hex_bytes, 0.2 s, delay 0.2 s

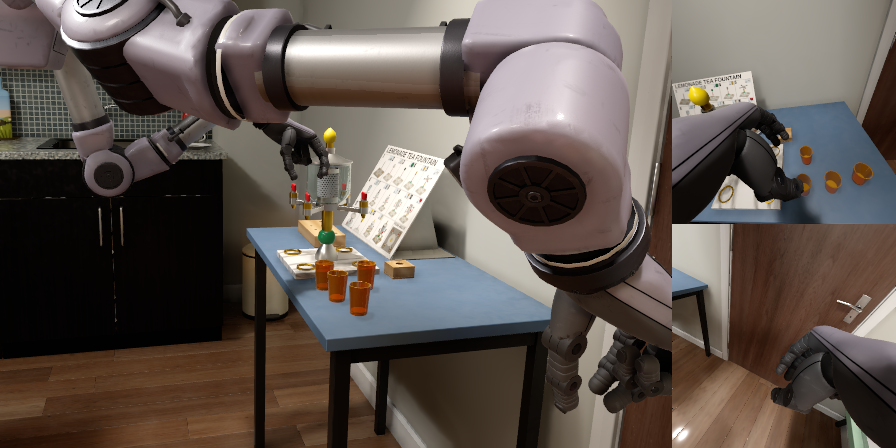R 188 203 407, -5 96 26, 94 -4 34, 19, tips 14 30 125, 22 64 125, 5 63 125, -11 40 66, -27 38 60. L -54 180 1331, 27 90 -33, -81 3 -59, 58, tips 15 -10 124, 24 -83 125, 5 -83 125, -11 -40 66, -27 -38 59. Base. Camera 440, 1 21 98, 100 -3 0

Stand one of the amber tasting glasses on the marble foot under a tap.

800800800800800800CDE80080080080080080080080080080080080080080080071D81C99488E89F6F264F800800800800800800800800800800800800800800800800800800
